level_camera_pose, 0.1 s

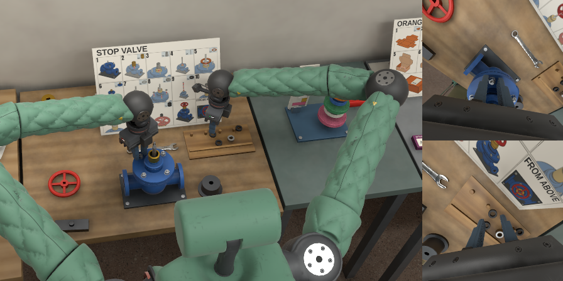R 163 1596 1300, -1 100 0, 34 0 94, 33. L -73 1510 1105, 4 100 -5, 73 0 68, 20. Base. Camera 2437, 8 79 61, 100 -10 0
R541899575499600500534500594033 L482878526504600495573500568020 B500500500

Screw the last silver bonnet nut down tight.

L482878526507600498533500595020
